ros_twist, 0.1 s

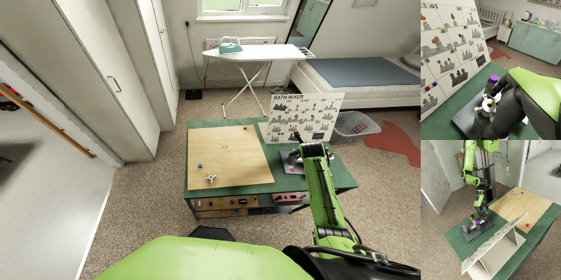R 547 -413 119, 32 12 -94, 33 -94 0, 45, tips 15 6 124, 16 87 126, 6 44 74, -10 40 66. Base. Camera 124 6 734, 60 5 -80, 9 -100 0

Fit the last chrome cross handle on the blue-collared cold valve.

twist: {linear: {x: -0.007, y: 0.010, z: 0.000}, angular: {x: -0.01, y: 0.00, z: 0.08}}
gripper: {position: 0.045}
thumb: {thumb_x: 0.000, thumb_y: 0.000, thumb_z: 0.000}
index: {index_x: 0.000, index_y: 0.000, index_z: 0.000}
middle: {middle_x: 0.000, middle_y: 0.000, middle_z: 0.000}
ring: {ring_x: 0.000, ring_y: 0.000, ring_z: 0.000}
cmd_vel: {linear: {x: 0.000, y: 0.000}, angular: {z: 0.00}}
